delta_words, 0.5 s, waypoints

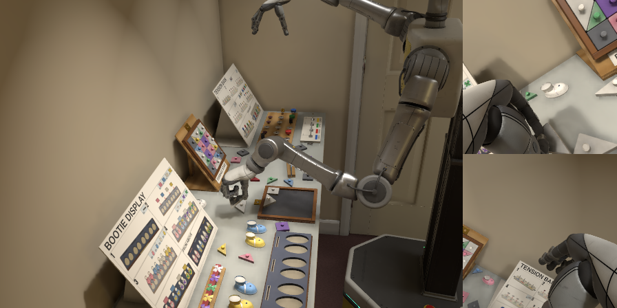R 126 361 1646, -5 100 2, -94 -5 33, 104, tips 9 -10 133, 25 112 135, 7 113 135, -11 113 131. L -39 815 1192, -6 100 -1, 100 6 -6, 0, tips 18 -39 122, 19 -62 124, 7 -47 74, -11 -45 65. Camera 880, -3 47 88, 100 6 0

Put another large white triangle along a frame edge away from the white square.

R right 0 tipaway 0 L right 117 down 3 near 17 cw 44 tipright 1t500496499i501504498m500500501r500500501
